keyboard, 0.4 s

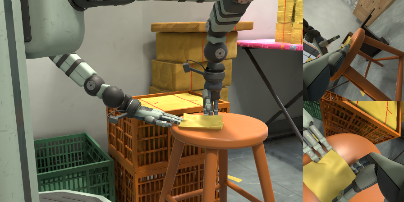R 169 278 1001, -10 86 -49, 11 50 86, 57, tips 14 -24 97, 17 46 105, 3 45 105, -11 46 102. L 29 343 1003, 40 92 -5, -89 40 21, 26, tips 47 -87 62, 22 -122 80, 4 -130 85, -15 -122 82. Camera 748, 0 22 98, 100 2 0

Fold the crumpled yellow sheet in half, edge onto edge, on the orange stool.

R> x1 L> d2 r6 l2 x4 index 0 1 0 ring 0 -1 -2
